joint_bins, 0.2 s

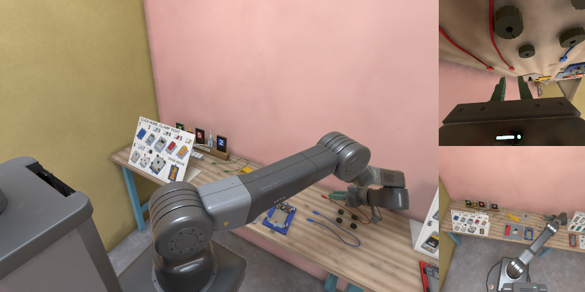R joints 36 88 23 53 87 66, 699 -294 46, 33 75 -57, -91 41 0, 26. Torso joints 439. Base. Camera -160 -235 711, 72 45 -52, 54 -84 2

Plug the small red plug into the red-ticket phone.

125 133 127 129 123 127 61 128 128 128 128
